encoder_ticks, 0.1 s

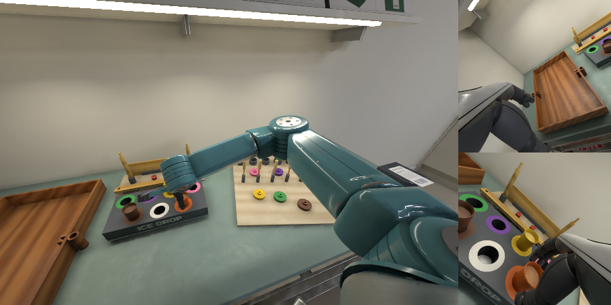R joints 102 35 -100 111 -131 87 -78, 554 -147 84, 3 2 -100, 93 -36 2, 56, tips 15 11 124, 24 82 126, 6 83 126. L joints 36 87 20 126 93 -98 35, 388 391 315, 0 0 -100, -100 0 0, 96, tips 15 12 123, 21 -106 124, 4 -106 125. Torso joints 228. Base. Head -38 33. Camera 172 -55 502, 66 -52 -54, -62 -79 0
3205,2441,914,3312,556,3033,1165,56,15,11,124,24,82,126,6,83,126,2460,3039,2281,3482,3102,928,2451,96,15,12,123,21,-106,124,4,-106,125,228,0,0,2048,1615,2423

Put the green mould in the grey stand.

3209,2441,917,3314,562,3036,1162,57,15,11,124,24,83,126,6,83,126,2460,3038,2281,3482,3102,927,2451,96,15,12,123,21,-106,124,4,-106,125,228,0,0,2048,1616,2423
